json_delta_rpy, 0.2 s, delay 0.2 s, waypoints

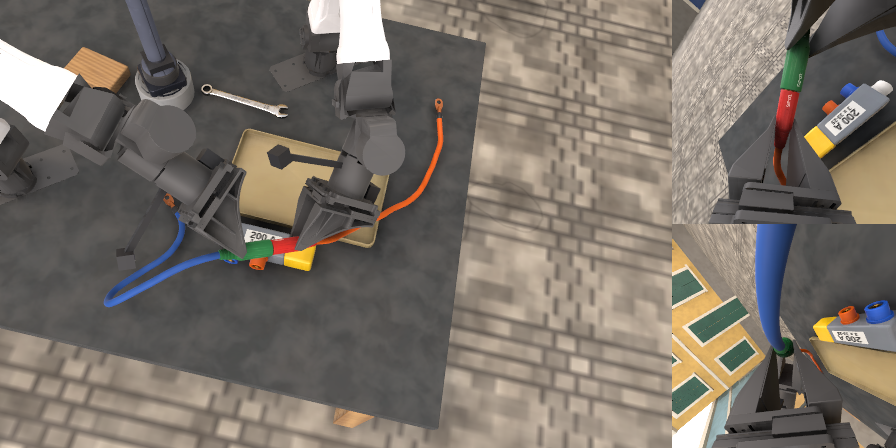R 406 -40 152, 66 53 -54, -58 -11 -81, 23. L 425 49 129, 46 -64 -62, -80 0 -60, 21. Camera 680 -115 867, -31 28 -91, 49 86 10

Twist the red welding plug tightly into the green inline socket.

{"right": {"position": {"x": -2.9, "y": 2.2, "z": -2.0}, "rotation": {"roll": 4.1, "pitch": 12.9, "yaw": -4.3}, "grip": 0.19}, "left": {"position": {"x": -2.7, "y": 4.0, "z": -1.0}, "rotation": {"roll": -2.2, "pitch": -11.7, "yaw": 1.4}, "grip": 0.15}}
